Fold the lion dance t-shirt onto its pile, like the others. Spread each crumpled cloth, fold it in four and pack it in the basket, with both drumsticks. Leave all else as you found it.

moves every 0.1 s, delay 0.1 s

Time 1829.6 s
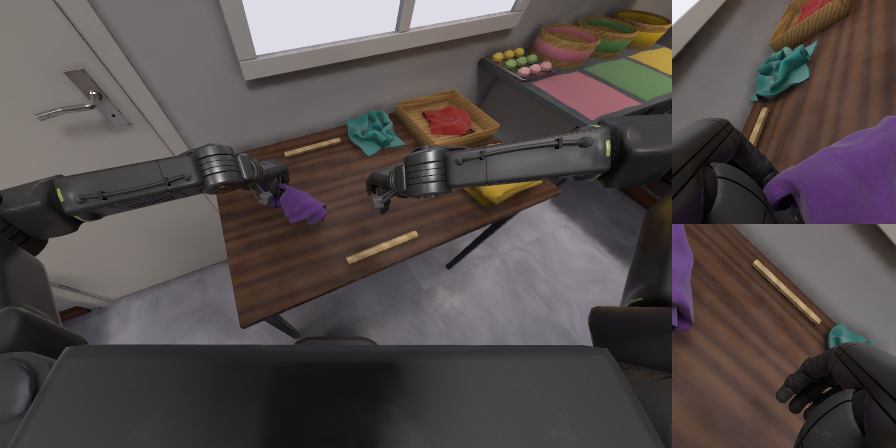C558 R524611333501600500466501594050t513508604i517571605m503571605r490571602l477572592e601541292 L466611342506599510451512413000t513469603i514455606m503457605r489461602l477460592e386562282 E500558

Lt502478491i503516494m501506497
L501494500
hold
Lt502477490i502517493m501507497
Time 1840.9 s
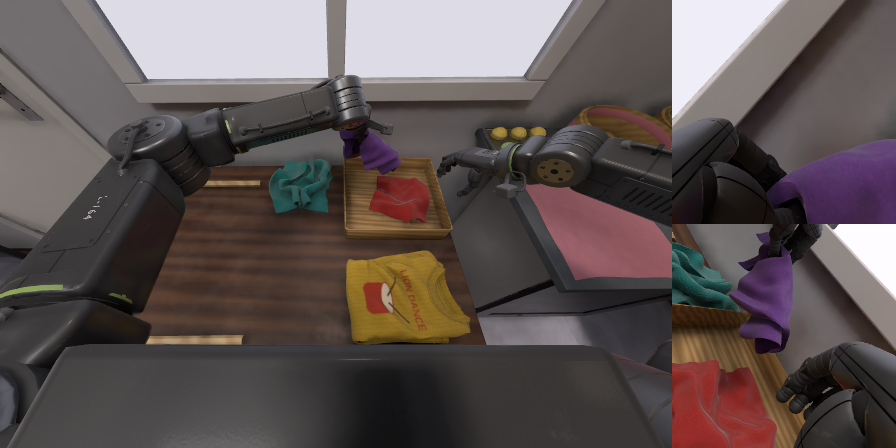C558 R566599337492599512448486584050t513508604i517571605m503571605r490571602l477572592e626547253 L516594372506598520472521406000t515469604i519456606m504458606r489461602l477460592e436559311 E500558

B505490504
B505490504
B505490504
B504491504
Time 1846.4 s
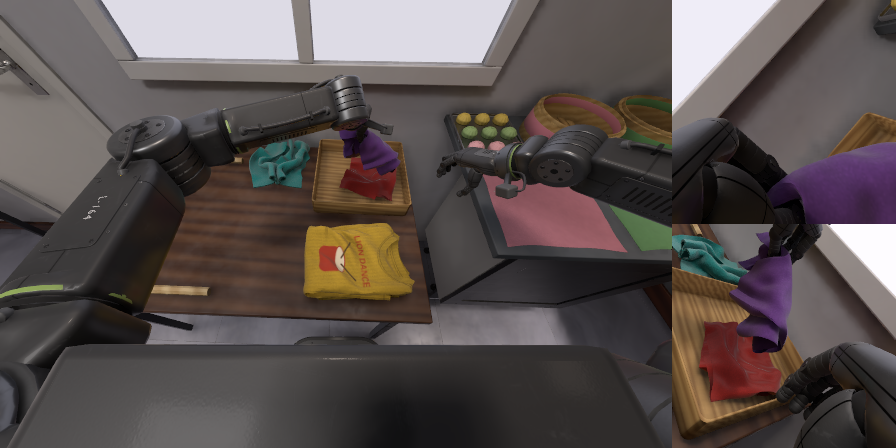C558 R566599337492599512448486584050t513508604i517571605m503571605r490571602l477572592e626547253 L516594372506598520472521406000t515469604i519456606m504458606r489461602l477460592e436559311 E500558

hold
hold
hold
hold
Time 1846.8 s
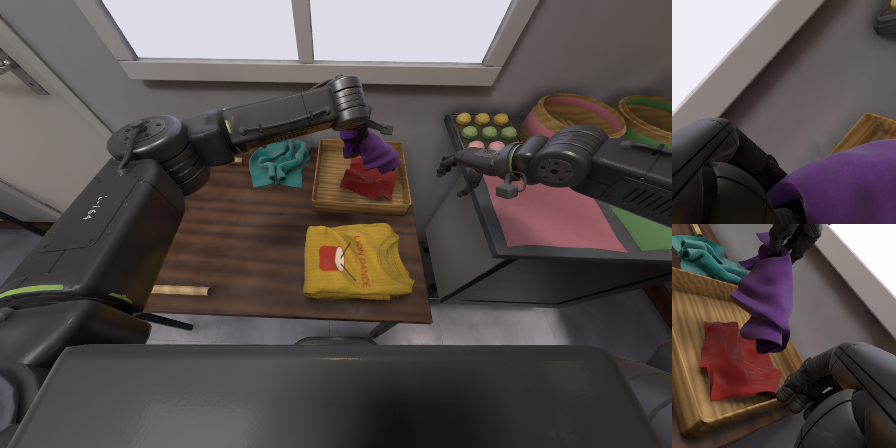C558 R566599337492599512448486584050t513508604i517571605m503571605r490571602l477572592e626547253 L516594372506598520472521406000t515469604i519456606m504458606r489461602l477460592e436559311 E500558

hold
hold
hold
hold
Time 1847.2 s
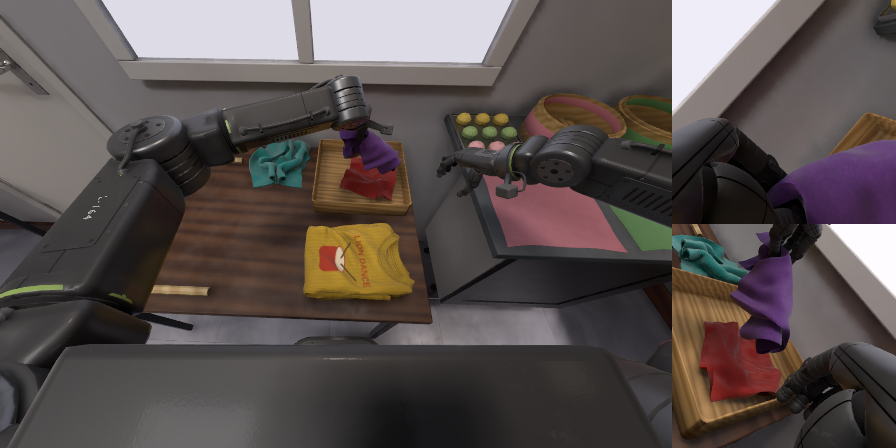C558 R566599337492599512448486584050t513508604i517571605m503571605r490571602l477572592e626547253 L516594372506598520472521406000t515469604i519456606m504458606r489461602l477460592e436559311 E500558

hold
hold
hold
hold
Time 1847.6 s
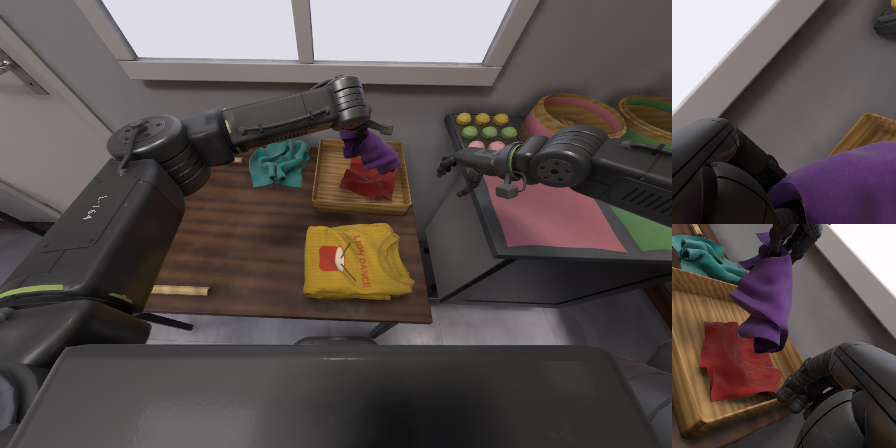C558 R566599337492599512448486584050t513508604i517571605m503571605r490571602l477572592e626547253 L516594372506598520472521406000t515469604i519456606m504458606r489461602l477460592e436559311 E500558

hold
hold
hold
R499500501500499500500 L498499504500499498500
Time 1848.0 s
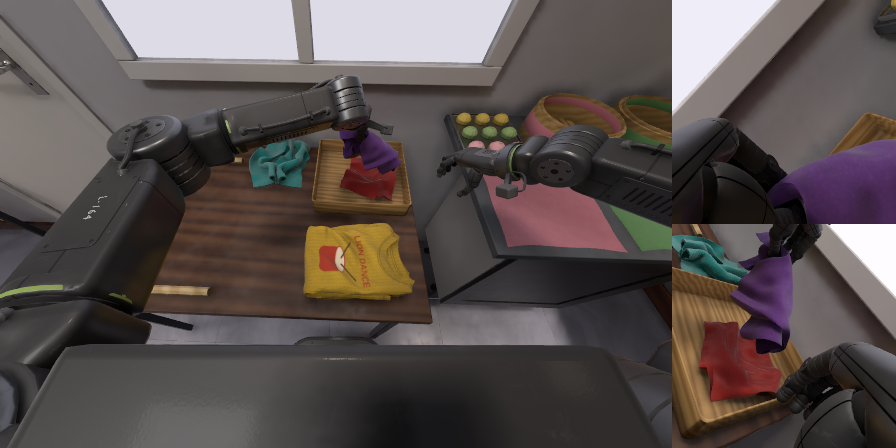C558 R566599337492599512448486584050t513508604i517571605m503571605r490571602l477572592e626547253 L516594372506598520472521406000t515469604i519456606m504458606r489461602l477460592e436559311 E500558

R499500504500498500500 L497500509500499496500
R499501506500497499500 L496501515500498494500
R499501509500496499500 L495503519500497492500
R499502510499495499500 L495505521500497490500
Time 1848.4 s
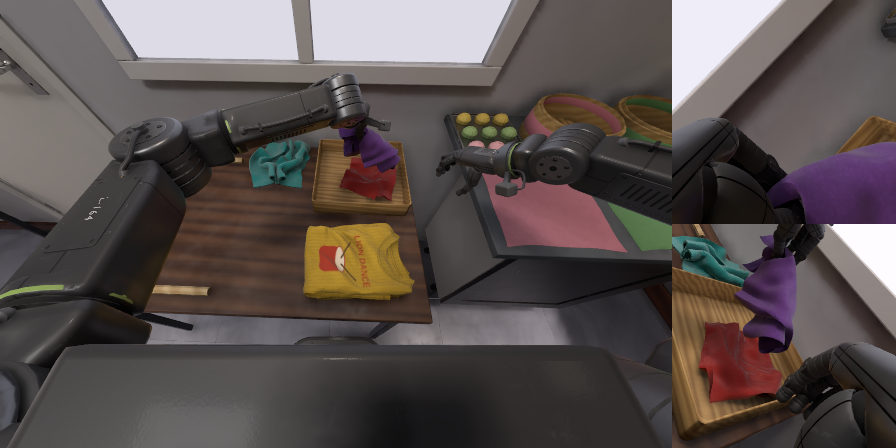C558 R566599338492599512447486583050t513508604i517571605m503571605r490571602l477572592e625546254 L516594375509598520474521406000t515469604i519456606m504458606r489461602l477460592e436559311 E500558

R499502511499495499500 L494506523500497489500
R500502512499495499500 L494508524500498488500
R500502513500494499500 L494511524499498487500
R500502513500494499500 L494513524499498487500
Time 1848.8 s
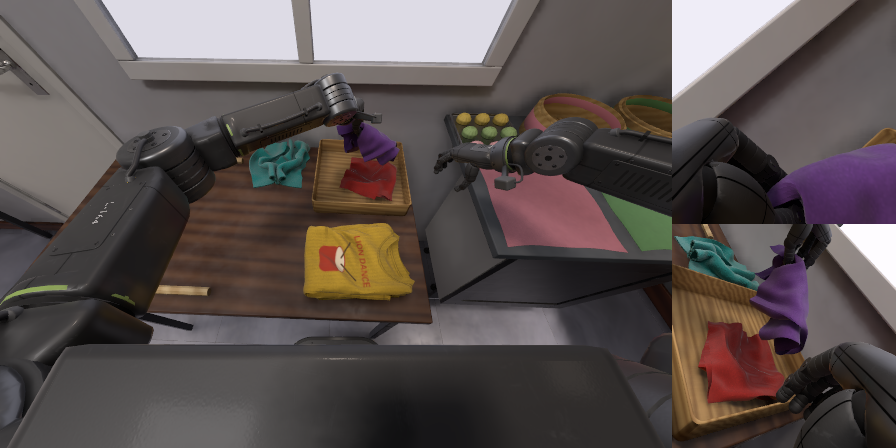C558 R566600341492599510443487581050t513508604i517571605m503571605r490571602l477572592e624545258 L515596381518596519479523405000t515469604i519456606m504458606r489461602l477460592e436562311 E500558

R499503513500494499500 L494515522499499487500
R499503513499494499500 L494518521499500487500
R499502513499494499500 L494521518499500487500
R499502512500494499500 L495524516499500488500
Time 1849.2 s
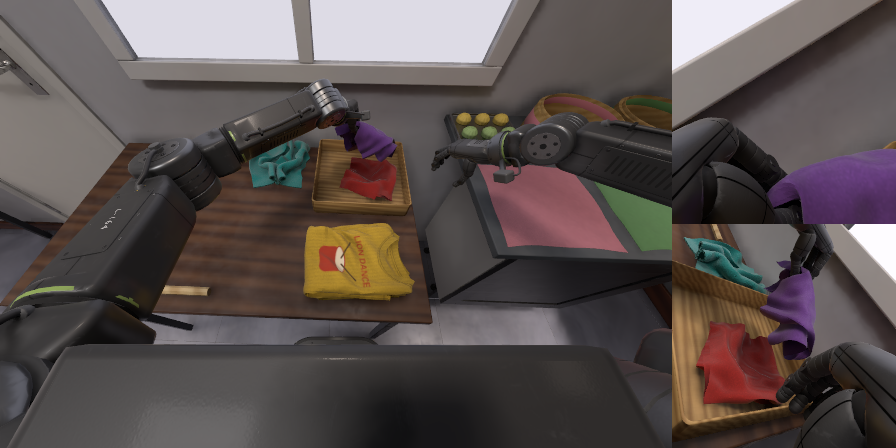C558 R566602346492599509437488577050t513508604i517571605m503571605r490571602l477572592e622544262 L514601389532593517483524404000t515469604i519456606m504458606r489461602l477460592e437567310 E500558

R499502511500495500500 L495525514499500489500
R499501509500496500500 L496523512499501490500
R500501508500497500500 L497520509499501491500e508509498
L497513505
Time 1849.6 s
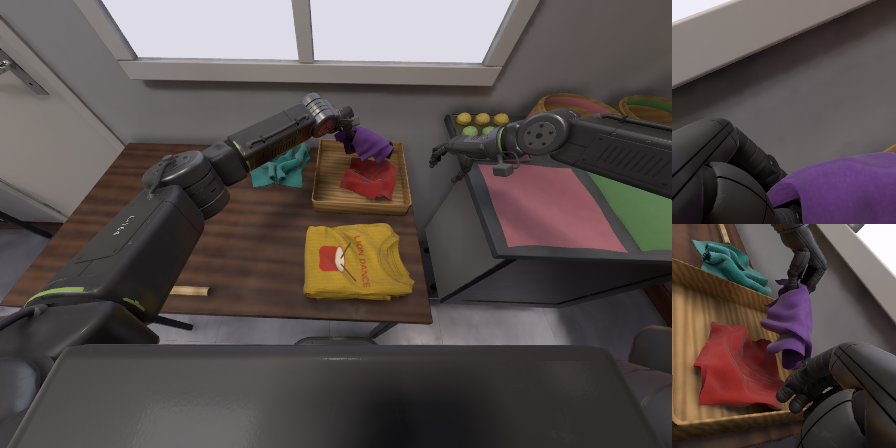C558 R566602349492599508433489573050t513508604i517571605m503571605r490571602l477572592e621544266 L513609394543589515485524404000t515469604i519456606m504458606r489461602l477460592e439572309 E500558

R499500502
R499499500500499499500 L498503500
hold
hold
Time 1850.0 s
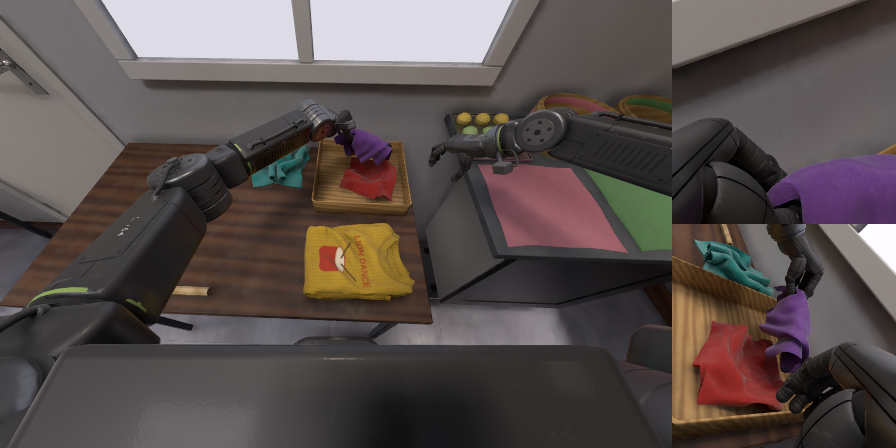C558 R566603350493599508432489572050t513508604i517571605m503571605r490571602l477572592e620544267 L513611395546587515486524404000t515469604i519456606m504458606r489461602l477460592e440573309 E500558

hold
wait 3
L500499500499499499500
L501500501498499498500
L502502502497498498500
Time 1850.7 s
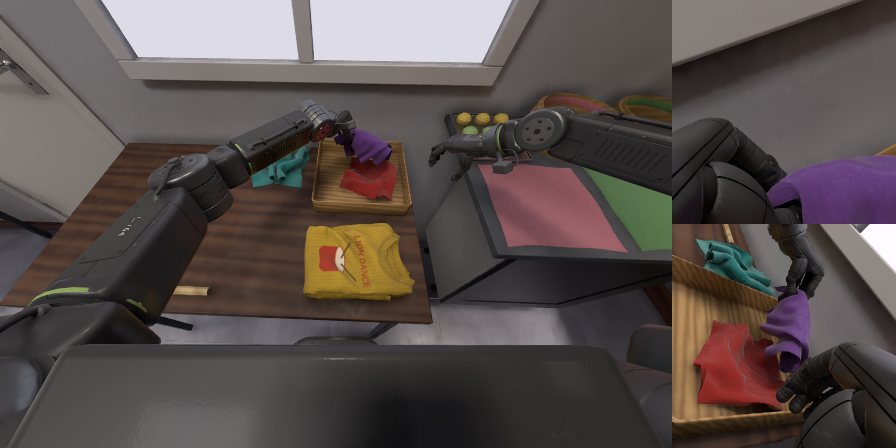C558 R566603350493599507431490572050t513508604i517571605m503571605r490571602l477572592e620544267 L513611395546587515486524404000t515469604i519456606m504458606r489461602l477460592e440573309 E500558

L502504502496497497500
L503506502495497497500
L502507501495496496500
L503509499494496496500
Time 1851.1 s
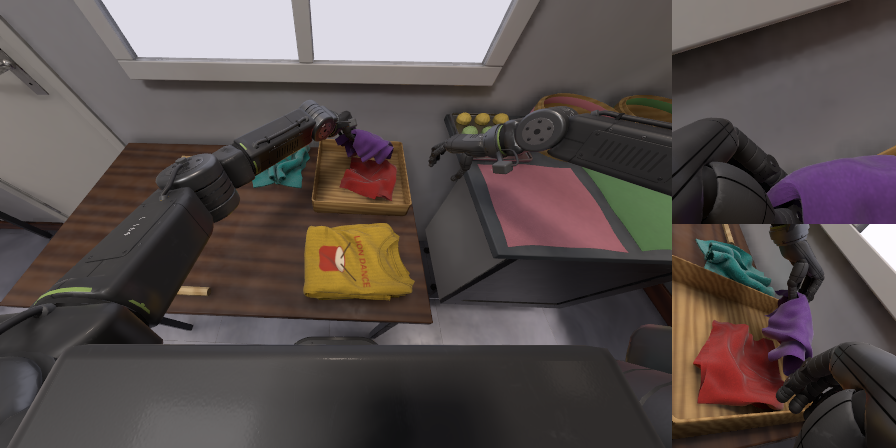C558 R566603350493599507431490572050t513508604i517571605m503571605r490571602l477572592e620544267 L514613396548587513489520403000t515469604i519456606m504458606r489461602l477460592e443573309 E500558

L503512498494496496500
L502514496493496496500
L502515492493496496500
L501513486493495497500
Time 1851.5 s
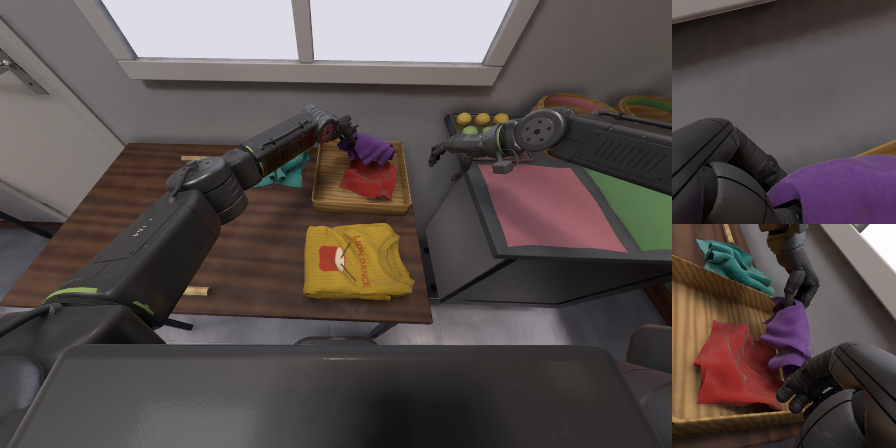C558 R566603350493599507431490572050t513508604i517571605m503571605r490571602l477572592e620544267 L515617396552585508494513401000t515469604i519456606m504458606r489461602l477460592e446574308 E500558

L501510481494495498500
L500507477494496499500
L500505475494497500500
L499505476495499500500
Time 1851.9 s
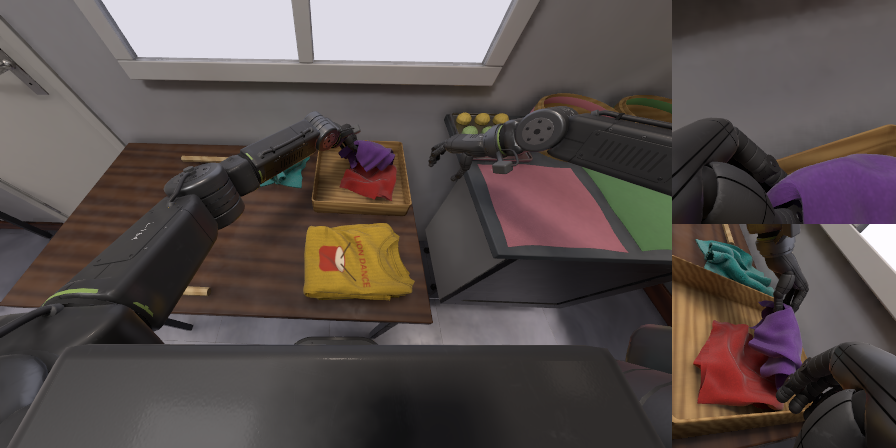C558 R566603350493599507431490572050t513508604i517571605m503571605r490571602l477572592e620544267 L516620391553584505499507400000t515469604i519456606m504458606r489461602l477460592e444577308 E500558

L499504478495500500500
L499503481496500500500
L499501484496500500500
L499500488
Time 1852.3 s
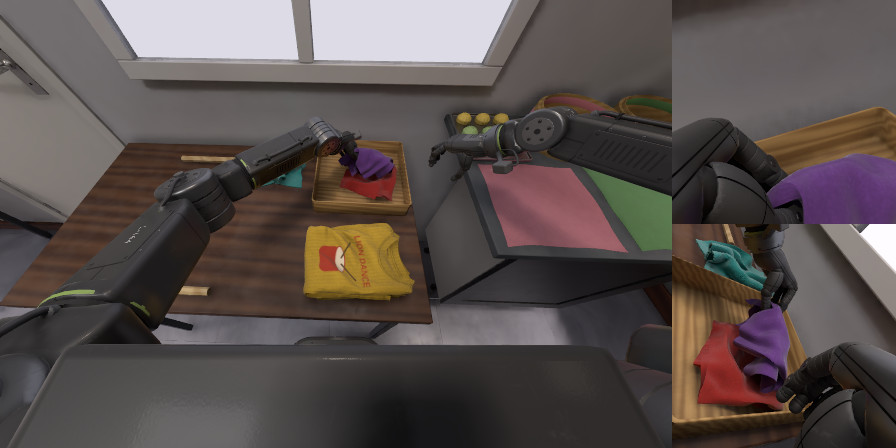C558 R566603350493599507431490572050t513508604i517571605m503571605r490571602l477572592e620544267 L516622385553585502500502400000t515469604i519456606m504458606r489461602l477460592e439579307 E500558

hold
hold
hold
hold
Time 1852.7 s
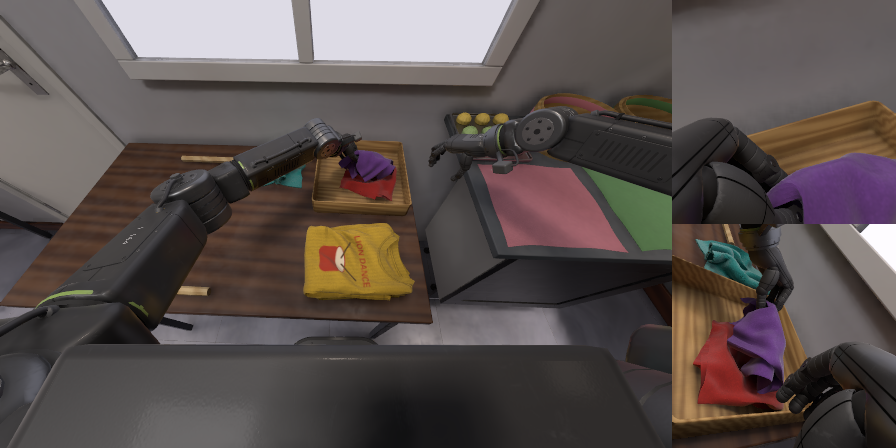C558 R566603350493599507431490572050t513508604i517571605m503571605r490571602l477572592e620544267 L516622383553585500500500400000t515469604i519456606m504458606r489461602l477460592e438579306 E500558

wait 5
L499496502501501501500
L499493505502502502500e506491504
L499489509503503504500
L499487510504503505500
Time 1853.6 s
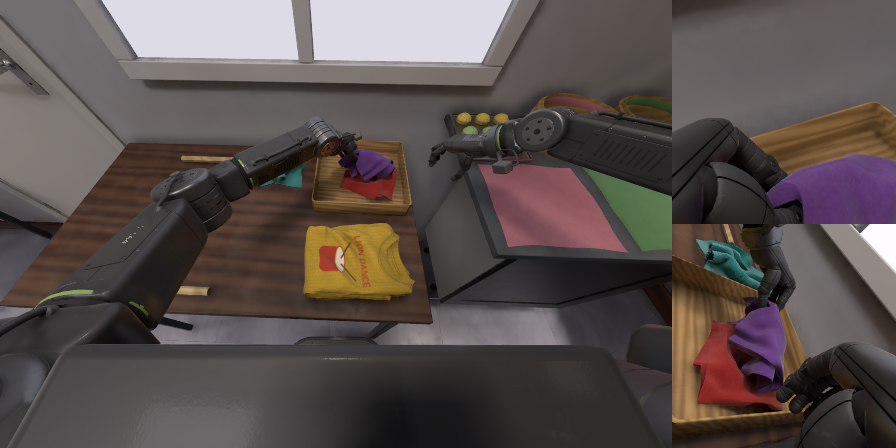C558 R566603350493599507431490572050t513508604i517571605m503571605r490571602l477572592e620544267 L516621384552585500498501400000t515469604i519456606m504458606r489461602l477460592e438579307 E500558

L499485508504503506500
L498485505504502507500
L498484502504502507500
L498484500503502508500
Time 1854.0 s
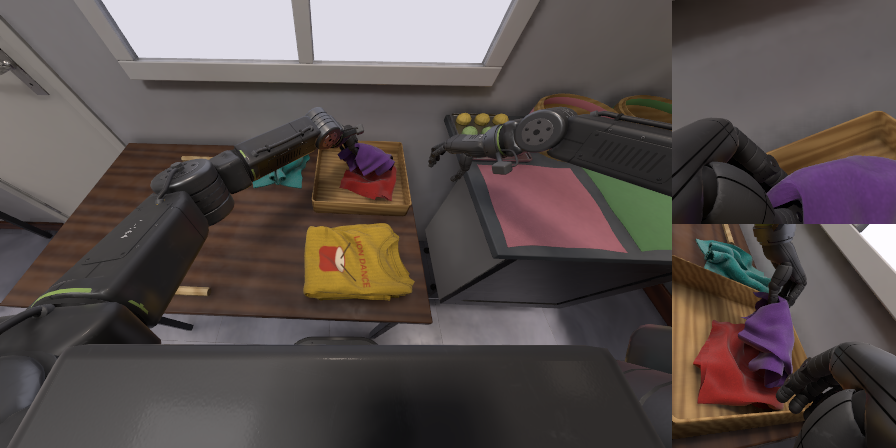C558 R566603350493599507431490572050t513508604i517571605m503571605r490571602l477572592e620544267 L515617386547588502495505400000t515469604i519456606m504458606r489461602l477460592e440575308 E500558

L498483499503502509500
L499483499503502510500
L499483498503502511500
L499483498503502511500
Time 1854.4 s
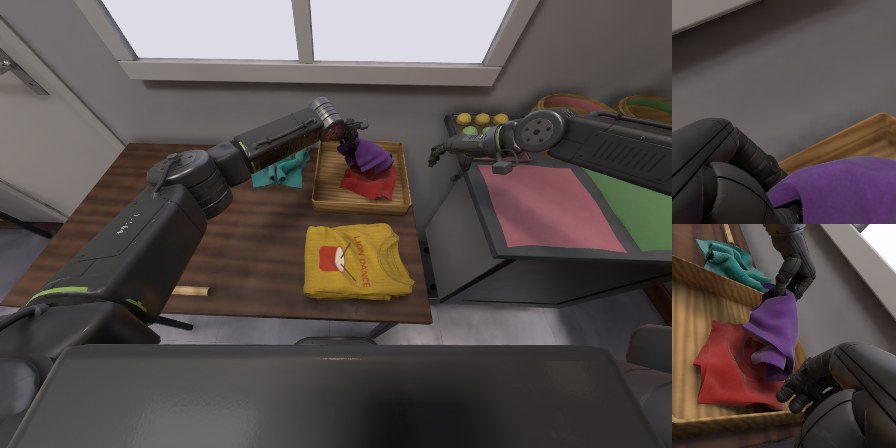C558 R566603350493599507431490572050t513508604i517571605m503571605r490571602l477572592e620544267 L515613387538592504493508401000t515469604i519456606m504458606r489461602l477460592e440571309 E500558

L499484498503501511500
L500484499502501511500
L500486499502501511500
L500487499502501510500
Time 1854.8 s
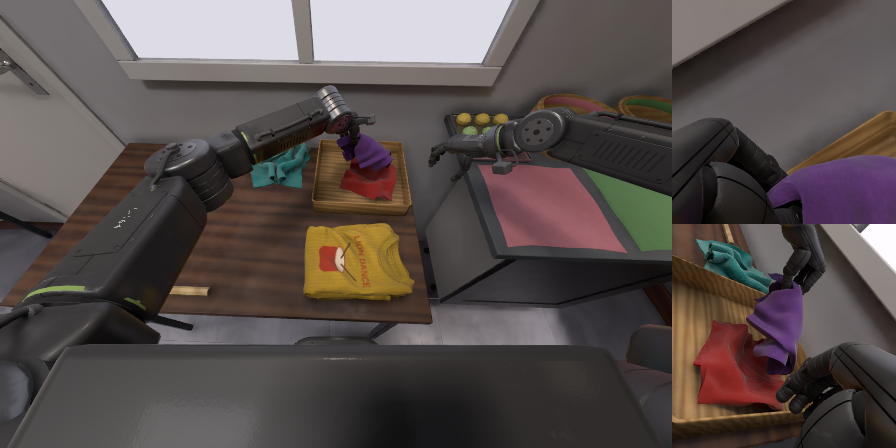C558 R566603350493599507431490572050t513508604i517571605m503571605r490571602l477572592e620544267 L515608387527596506490509401000t515469604i519456606m504458606r489461602l477460592e442567310 E500558

L500489498502500510500
L500490498502500509500
L500492498501499508500
L499494499501499507500
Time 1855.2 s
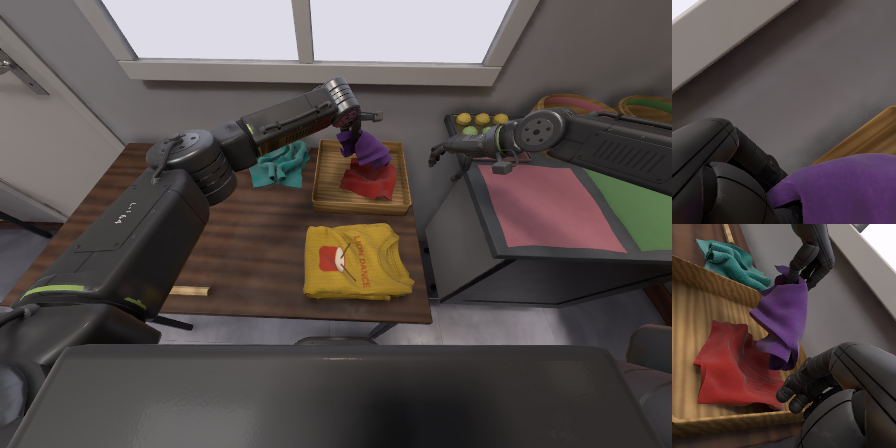C558 R566603350493599507431490572050t513508604i517571605m503571605r490571602l477572592e620544267 L515605387517598508489510401000t515469604i519456606m504458606r489461602l477460592e445564311 E500558

hold
L499497499500500503500
hold
hold
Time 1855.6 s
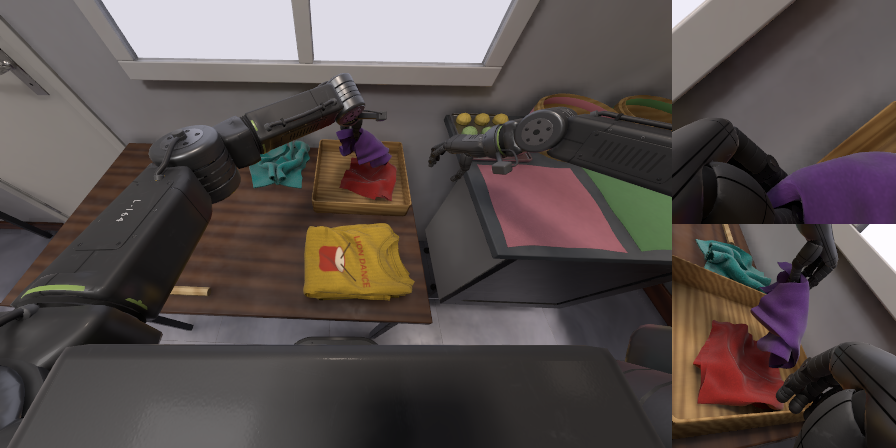C558 R566603350493599507431490572050t513508604i517571605m503571605r490571602l477572592e620544267 L515604387512599509489510401000t515469604i519456606m504458606r489461602l477460592e447562311 E500558

hold
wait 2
R499499498 L500497499501501501500
R500499496 L502496499501502502500
R500499495501501500500 L503495499501503504500
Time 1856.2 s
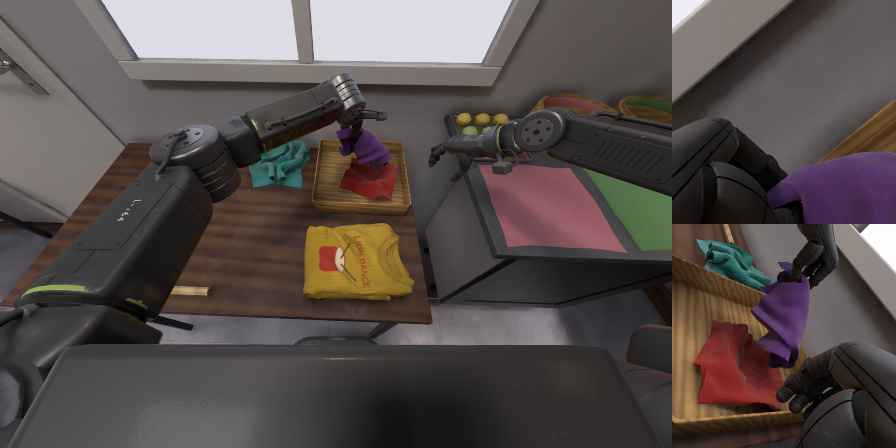C558 R566603350493599507431490572050t513508604i517571605m503571605r490571602l477572592e620544267 L515604387512599509488510401000t515469604i519456606m504458606r489461602l477460592e447562311 E500558

R500499494 L504494499500504505500
R500499494 L505494499500505506500
R500500493500501500500 L505493499500505506500
R501500492 L506492499501506506500
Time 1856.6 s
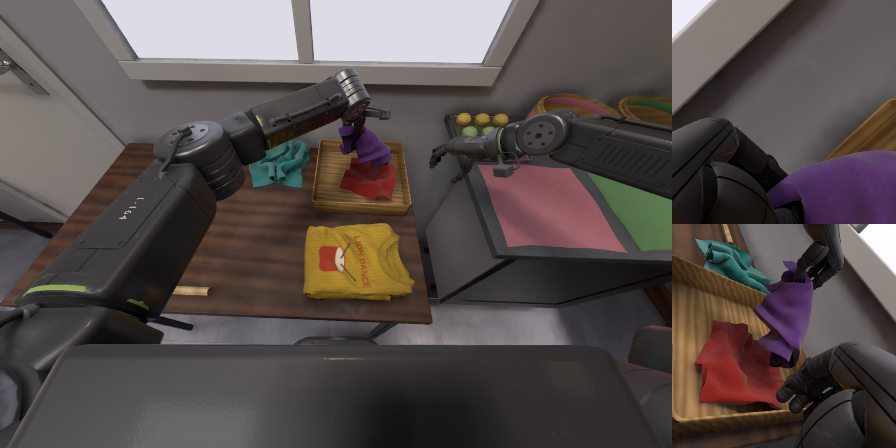C558 R566603349493599508432489572050t513508604i517571605m503571605r490571602l477572592e621545266 L516603387507599509484510402000t515469604i519456606m504458606r489461602l477460592e449561311 E500558

R501500492500501501500 L506492499501506507500
R501499491 L507492499502507508500
R501499491500501501500 L507492499502507508500
R501500491500502500500 L508492499502507509500
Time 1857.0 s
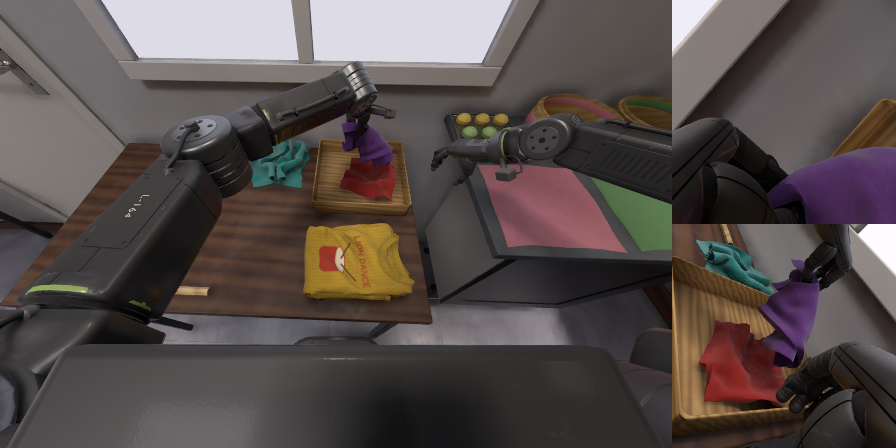C558 R567603347492599508433489573050t513508604i517571605m503571605r490571602l477572592e622545264 L518601387500600510476509403000t515469604i519456606m504458606r489461602l477460592e453559311 E500558

R501500491 L508492499502507509500
R501500490501502500500 L508492499502507509500
R501500490 L509493499502507509500
R501500490 L509493499502507510500
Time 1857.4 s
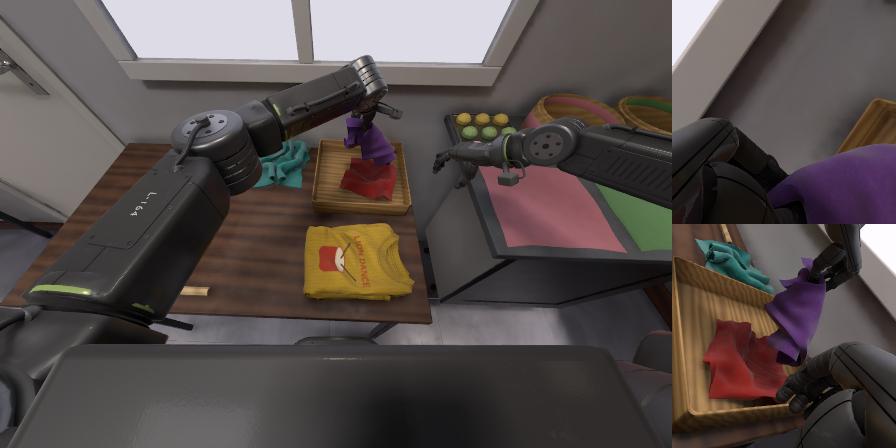C558 R568603344492599509434488574050t513508604i517571605m503571605r490571602l477572592e623546261 L520599387491599512468509406000t515469604i519456606m504458606r489461602l477460592e458557311 E500558

R501500490500501500500 L509494499503507510500
R501500490 L509494499503507510500
R501500489500502500500 L509495499503507510500
R501499489 L509495499503507511500
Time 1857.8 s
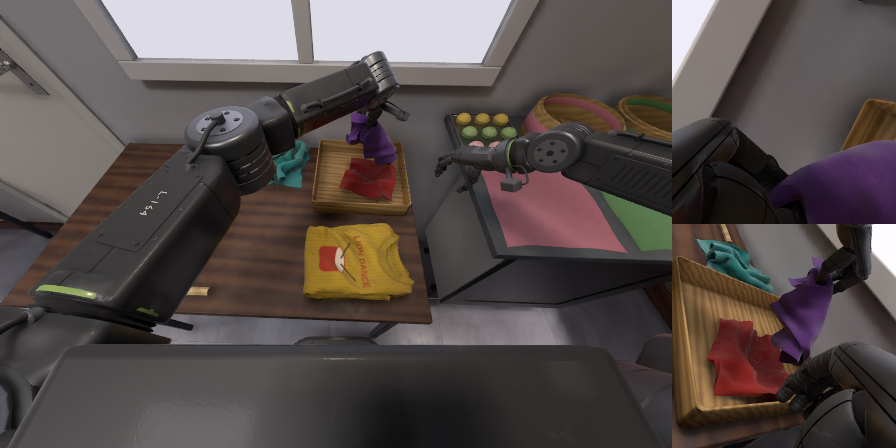C558 R568603342492599509435488575050t513508604i517571605m503571605r490571602l477572592e624546259 L523597388483597515461507408000t515469604i519456606m504458606r489461602l477460592e463555310 E500558

R502499490501502501500 L509495499504507511500
R501499490 L509495498504506511500
R501500490 L509495498504506510500
R501500490500501500500 L508496498504506510500
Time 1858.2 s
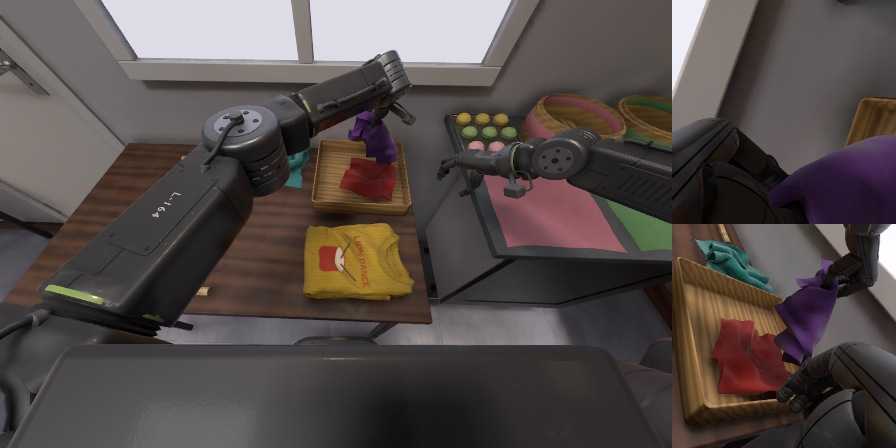C558 R569604339492599510436487576050t513508604i517571605m503571605r490571602l477572592e625547255 L526596388473594520454506411000t515469604i519456606m504458606r489461602l477460592e469554308 E500558

R501500490500501500500 L508496499504506510500
R501499490500502500500 L508496498504506510500
R501499491 L508496498504506509500
R501499491 L507497498505506509500
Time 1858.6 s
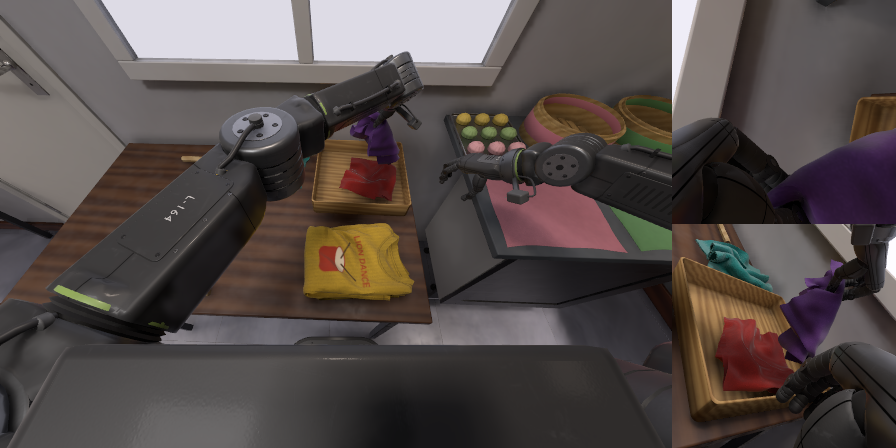C558 R570604336492599510438487577050t513508604i517571605m503571605r490571602l477572592e626548252 L529595388464590526448504415000t515469604i519456606m504458606r489461602l477460592e475553306 E500558

R501500492501501500500 L507498498505506509500
R501500492 L506498498504505508500
R500500492501501500500 L506499497504505507500
R500500492500501500500 L503499497503503506500
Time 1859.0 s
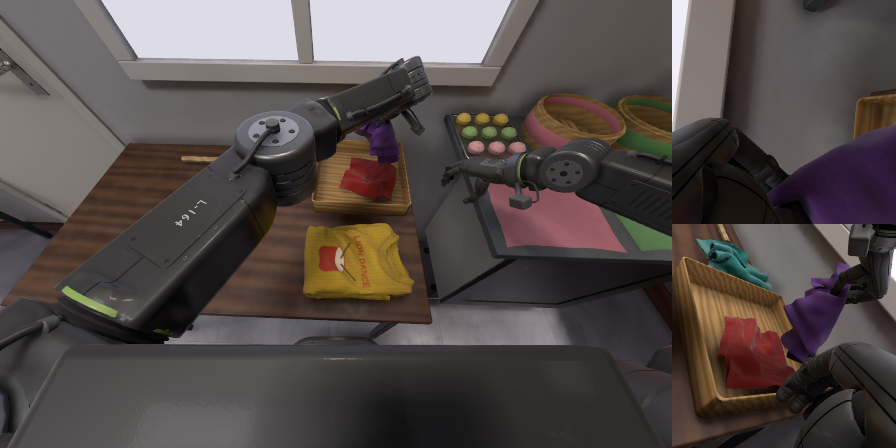C558 R570604334492599511438486577050t513508604i517571605m503571605r490571602l477572592e626549250 L531594388458585532443503418000t515469604i519456606m504458606r489461602l477460592e480553304 E500558

R500499493 L501499497
R500499495500501500500 L499499497501501502500
R499499497
hold
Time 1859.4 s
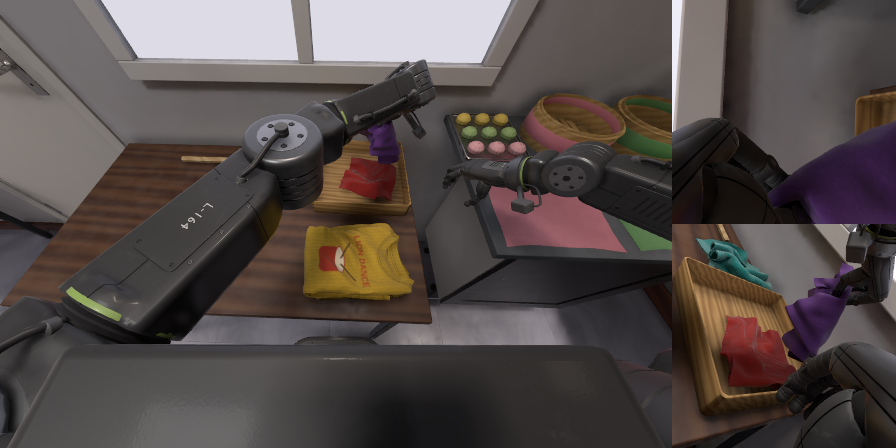C558 R571604333492599511439486578050t513508604i517571605m503571605r490571602l477572592e626550248 L532594388455582535440501420000t515469604i519456606m504458606r489461602l477460592e482553303 E500558

hold
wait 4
L497499497
hold
hold
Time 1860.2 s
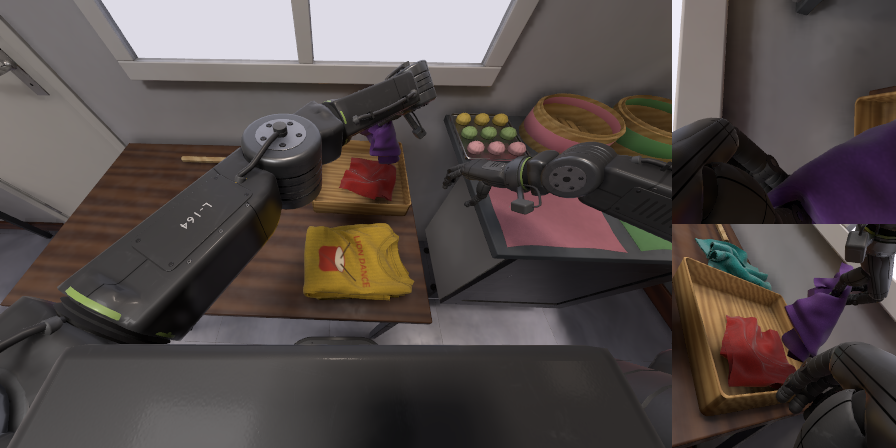C558 R571604332492599511439486578050t513508604i517571605m503571605r490571602l477572592e627550247 L532594388455582535440502420000t515469604i519456606m504458606r489461602l477460592e482553303 E500558

hold
hold
hold
R499498500499501501500t500503500i500498500m500498500r500498500l500498500 L497499498499500499500
R499498501498503502500t500506500i500492500m500492500r500495500l500493500 L496498498499499498500
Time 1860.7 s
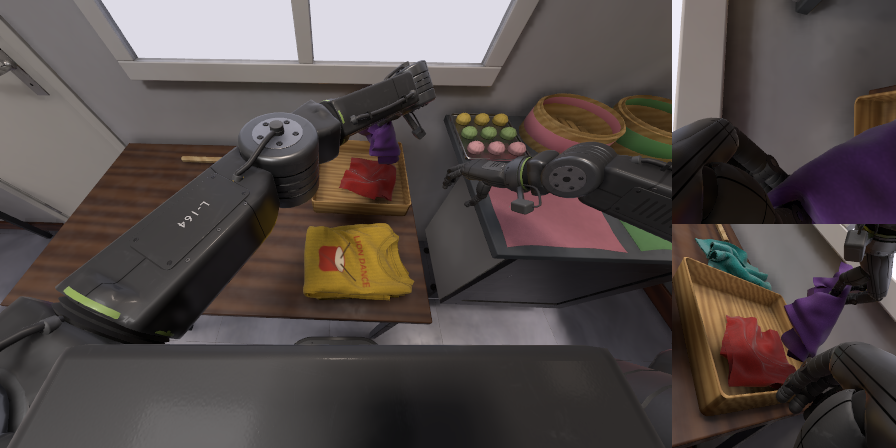C558 R571604332492599511439486578050t513508604i517571605m503571605r490571602l477572592e627550247 L532594388455582535440502420000t515469604i519456606m504458606r489461602l477460592e481553303 E500558

R499497502498504502500i500495500m500495500l500496500 L495498499498498497500
R499497502497505502500t500505500i500495500m500495500r500495500l500496500 L494498499498497496500
R499496502497506503500t500504500i500496500m500495500r500495500l500496500 L493499499497497495500
R499496503497506503500t500504500r500495500 L493499499497497495500
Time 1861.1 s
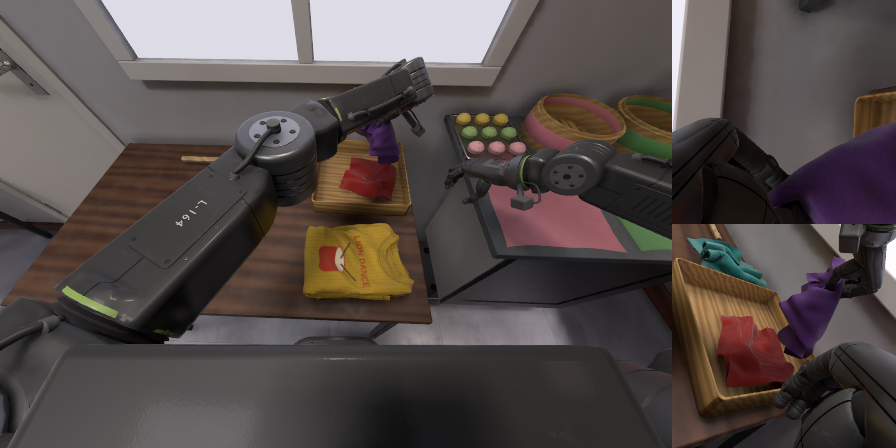C558 R571604333490599509443487581038t513514604i517564605m503564605r490565602l477566592e626550248 L531594388457584533442502419000t515469604i519456606m504458606r489461602l477460592e480553304 E500558

R499495504497507504500t500501500i500499500m500499500 L493499499497496494500
R499495504496507504500t500506499i500496499m500498499 L493499499497496494500
R499495505496508504500t500501500i500499500m500499500 L492499499497496494500
R499495505496508505500t500503500i500498500m500498500 L492499499497496494500
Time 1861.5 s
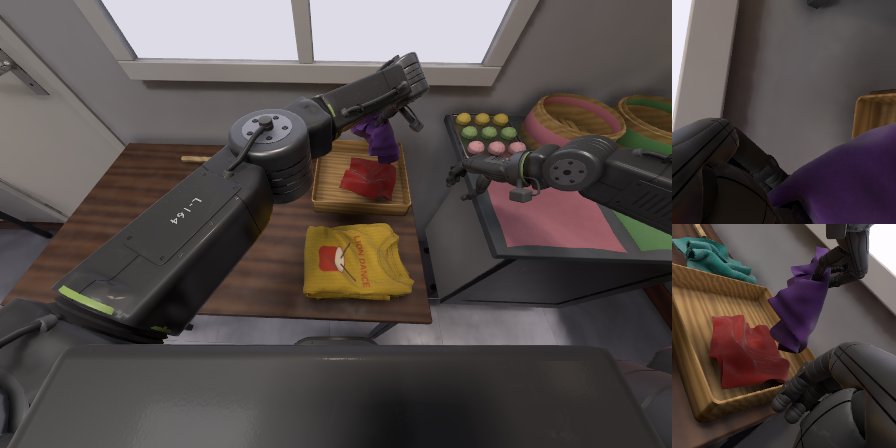C558 R570603334487599507449487585031t513517604i517561605m503561605r490561602l477563592e626549249 L529594388460587529445502417000t515469604i519456606m504458606r489461602l477460592e478553305 E500558

R498495506496508505500t500499500i500501500m500501500 L491499499497495493500
R498495506496509505500t500499500m500501500 L491499499497495492500
R498495507496509506500 L491499499496495492500
R498496507496509506500 L491499499496495492500
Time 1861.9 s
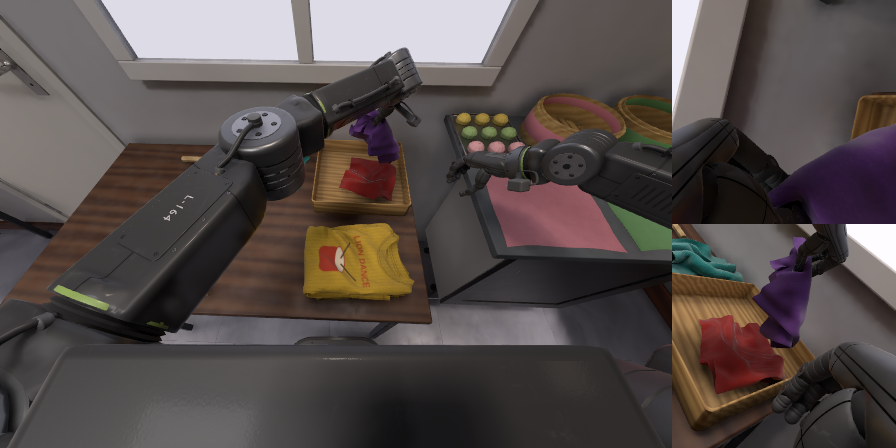C558 R570601336482598503457489589029t513518604i517560605m503561605r490561602l477563592e626549251 L527594388465590524449503414000t515469604i519456606m504458606r489461602l477460592e475553306 E500558

R498496507496510506500e497493507 L491499499496495492500
R498496508496510507500e498494508 L491499499496495491500
R498496509496510507500 L490499500497495491500
R498496509496510507500 L490499500497494491500
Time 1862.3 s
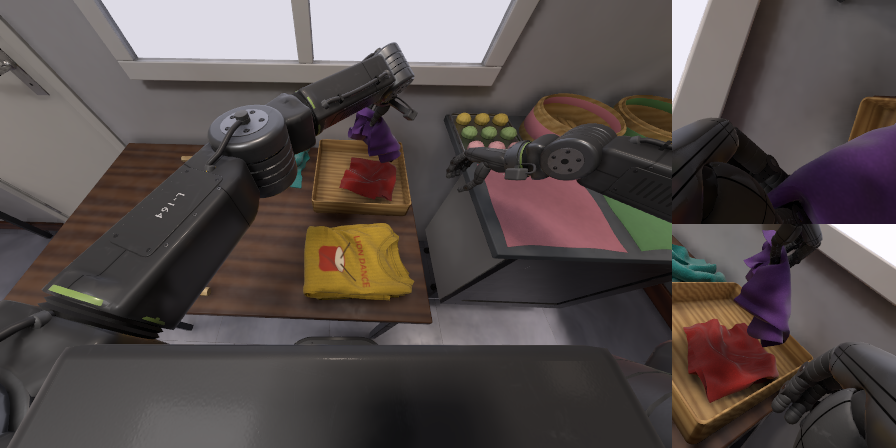C558 R570600339475597501468491594030t513518604i517560605m503561605r490561602l477563592e625547252 L525594389473595518454503411000t515469604i519456606m504458606r489461602l477460592e472553307 E500558

R498497509497511507500 L490499500497494491500
R498497509497511508500 L490499499497494491500
R497498510497511508500 L490499499497495490500
R497498511497511508500 L490499499497495490500
